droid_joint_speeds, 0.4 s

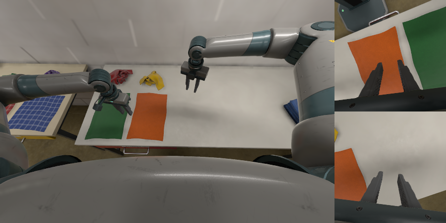R joints 88 31 -104 106 82 -80 -76, 571 -145 1067, 1 -8 -100, -46 -88 7, 39. L joints 69 55 -92 131 69 -79 64, 431 235 1029, 0 -8 -100, 22 97 -8, 39. Torso joints 921. Base. Head 0 62. Camera 120 2 1627, 47 0 -88, 0 -100 0

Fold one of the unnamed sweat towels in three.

[0.00, 0.00, 0.00, 0.01, 0.00, 0.00, 0.00, 0.69, 0.00, 0.00, 0.00, 0.00, 0.00, 0.00, 0.00, 0.70, 0.000, 0.021, 0.253, -0.047, 0.00, 0.00]
